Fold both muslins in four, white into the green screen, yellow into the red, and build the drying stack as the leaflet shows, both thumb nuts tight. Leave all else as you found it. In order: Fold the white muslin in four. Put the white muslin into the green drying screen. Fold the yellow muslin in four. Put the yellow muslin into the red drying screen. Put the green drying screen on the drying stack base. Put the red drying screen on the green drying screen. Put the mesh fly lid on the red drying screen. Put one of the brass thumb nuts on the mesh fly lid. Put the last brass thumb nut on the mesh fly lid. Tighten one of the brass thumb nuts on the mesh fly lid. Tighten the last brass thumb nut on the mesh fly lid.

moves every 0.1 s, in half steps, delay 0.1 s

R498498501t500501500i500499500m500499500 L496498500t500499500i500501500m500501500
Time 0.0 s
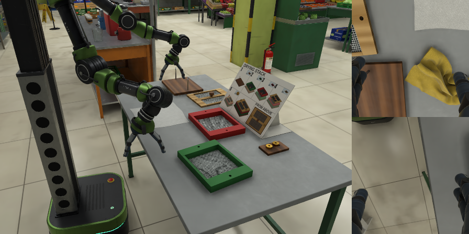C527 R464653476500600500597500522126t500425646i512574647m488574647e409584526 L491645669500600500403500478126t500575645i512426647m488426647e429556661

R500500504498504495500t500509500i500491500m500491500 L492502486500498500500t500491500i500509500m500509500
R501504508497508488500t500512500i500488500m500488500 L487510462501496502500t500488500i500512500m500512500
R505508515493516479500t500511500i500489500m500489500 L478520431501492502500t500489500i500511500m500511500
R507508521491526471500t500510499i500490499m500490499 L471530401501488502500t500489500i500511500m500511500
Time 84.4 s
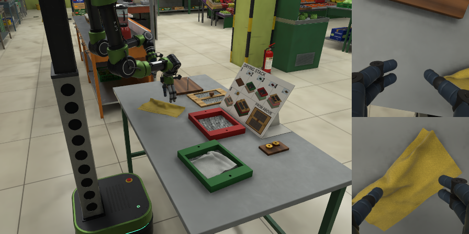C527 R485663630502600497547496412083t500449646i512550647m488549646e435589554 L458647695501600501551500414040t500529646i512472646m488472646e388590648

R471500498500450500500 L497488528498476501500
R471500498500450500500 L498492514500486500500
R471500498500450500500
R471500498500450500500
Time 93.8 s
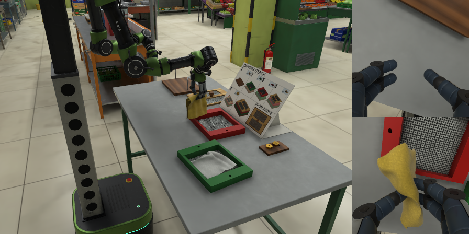C527 R529641576501600500560499420000t500492643i512509646m488507645e455586547 L458645701500600500565499424040t500529646i512472646m488472646e389590649

R600498390500524500500
R601498392500524500500
R601498392500524500500
R601500392501524502500
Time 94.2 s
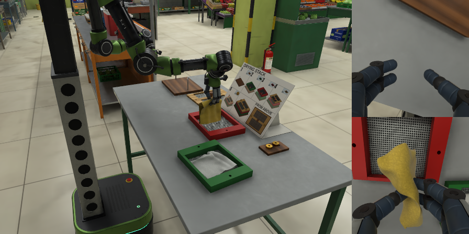C527 R545641559501600500549500413000t500492643i512509646m488507645e469580543 L458645701500600500565500424040t500529646i512472646m488472646e389590649

R592504398500522500500
R580508410500518500500
R558508433499514498500
R532504459
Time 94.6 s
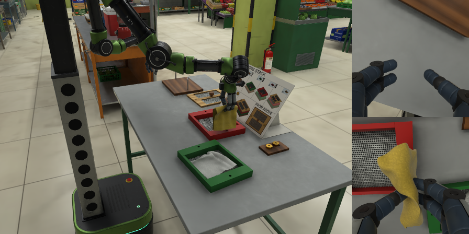C527 R558642545500600501539501408000t500492643i512509646m488507645e480573538 L458645701500600500565500424040t500529646i512472646m488472646e389590649

hold
R502498495
hold
hold
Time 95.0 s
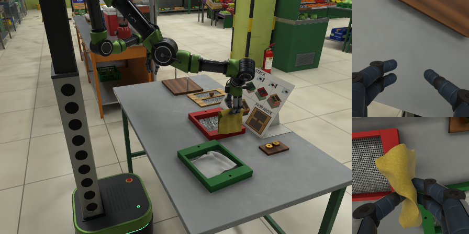C527 R562643540500600500536500407000t500492643i512509646m488507645e485569535 L458645701500600500565500424040t500529646i512472646m488472646e389590649

hold
hold
hold
hold
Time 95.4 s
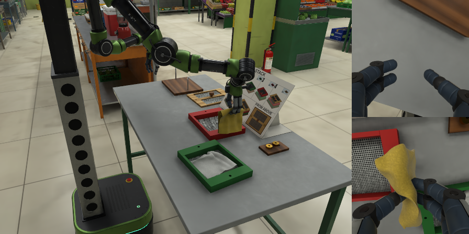C527 R563643540500600500536500407000t500492643i512509646m488507645e485569535 L458645701500600500565500424040t500529646i512472646m488472646e389590649

hold
hold
hold
hold
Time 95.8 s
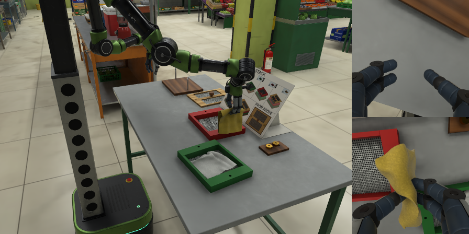C527 R562643540500600500536500407000t500492643i512509646m488507645e485569535 L458645701500600500565500424040t500529646i512472646m488472646e389590649

hold
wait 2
R493512514
R489528529
R483548549
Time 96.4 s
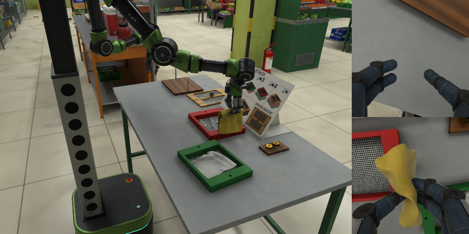C527 R562643541500600500536500407000t500492643i512509646m488507645e485569535 L458645701500600500565500424040t500529646i512472646m488472646e389590649

R478558564
R471558578
R467554587500500500500
R462550591
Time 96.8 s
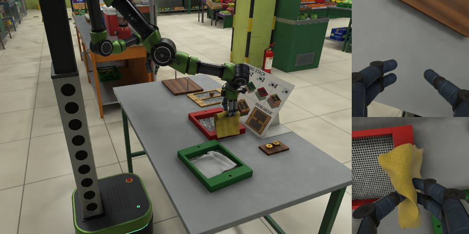C527 R559652551500600500536500407000t500492643i512509646m488507645e483571539 L458645701500600500565500424040t500529646i512472646m488472646e389590649

R462550591
R462556587
R465562584
R466566581
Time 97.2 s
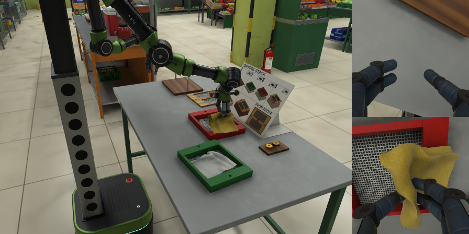C527 R553662567500600500536500407000t500492643i512509646m488507645e480573546 L458645701500600500565500424040t500529646i512472646m488472646e389590649

R467566578
R469556573
R471542563
R475528553
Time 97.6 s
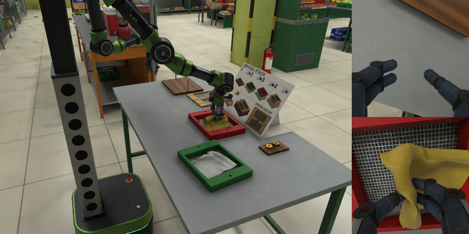C527 R549671577500600500536500407000t500492643i512509646m488507645e481572550 L458645701500600500565500424040t500529646i512472646m488472646e389590649

R479520542
R486510528t500501499i500498499m500500499
Rt500494501i500505500m500507501
R495500509t500489502i500510501m500511501
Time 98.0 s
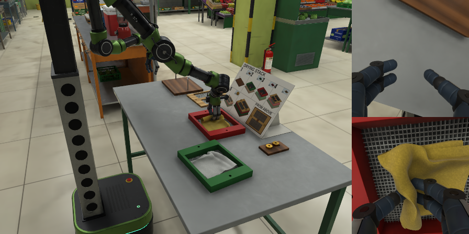C527 R546674584500600500536500407000t500491643i512509646m488508645e481571554 L458645701500600500565500424040t500529646i512472646m488472646e389590649

R495498509t500488502i500510501m500511501
R492498512t500493502m500507501
R491496515t500497501
R488490518i500501500
